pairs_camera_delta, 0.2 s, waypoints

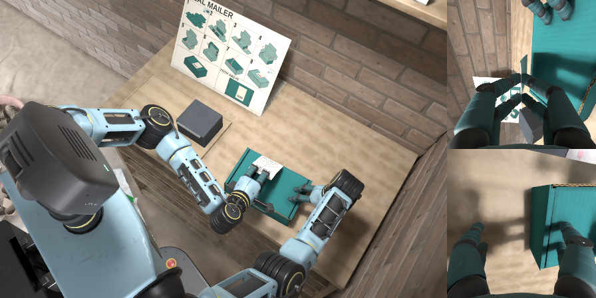R 272 175 1175, -17 36 91, -84 -55 6, 112, tips 18 -66 131, 19 66 131, -19 67 131, -19 -66 131. L 108 73 1132, 46 -45 76, -24 77 59, 0, tips 18 4 130, 19 -6 130, -19 -5 130, -19 5 130. Base. Camera 1989, -1 -47 -88

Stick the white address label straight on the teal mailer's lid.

R: position x=+0 y=+1 z=+1 rotation rx=-0.4 ry=+0.4 rz=-0.2 thumb thumb_x=+0 thumb_y=+0 thumb_z=+0 index index_x=+0 index_y=-1 index_z=+1 middle middle_x=+0 middle_y=-5 middle_z=+2 ring ring_x=+0 ring_y=+0 ring_z=+0 | L: position x=+34 y=+23 z=-13 rotation rx=+0.0 ry=-0.1 rz=+0.0 thumb thumb_x=+0 thumb_y=-24 thumb_z=-15 index index_x=+0 index_y=+34 index_z=-25 middle middle_x=+0 middle_y=+34 middle_z=-26 ring ring_x=+0 ring_y=-32 ring_z=-24 | base forward=+0 left=+0 turn_left=+0.0
